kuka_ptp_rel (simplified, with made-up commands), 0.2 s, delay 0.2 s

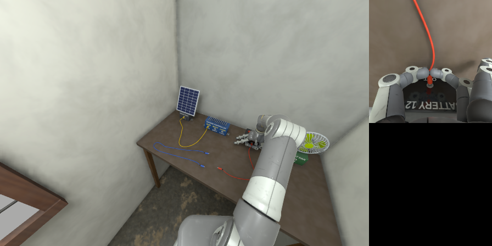R joints 35 60 8 65 -25 62 -103, 676 -358 976, 4 -2 -100, 50 87 0, 1, tips 0 -15 158, 30 119 162, 0 9 160, -30 119 162. Torso joints 893. Base. Camera 25 159 1771, 76 2 -65, 3 -100 0

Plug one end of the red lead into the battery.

PTP_REL {A1 -0.17, A2 -0.36, A3 -0.04, A4 0.61, A5 0.11, A6 -1.03, A7 0.68}
GRIP(0.0)
